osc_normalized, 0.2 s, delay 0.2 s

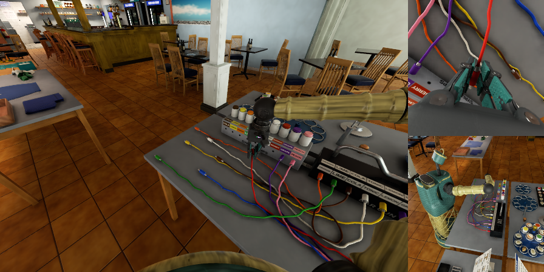R 570 -355 927, 0 0 -100, 45 89 1, 16. Base. Camera 134 -20 1425, 76 -17 -62, -22 -97 0

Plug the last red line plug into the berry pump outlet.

[-0.010, -0.171, -0.038, 0.000, 0.006, -0.222, 1.00, 0.000, 0.000, 0.000]
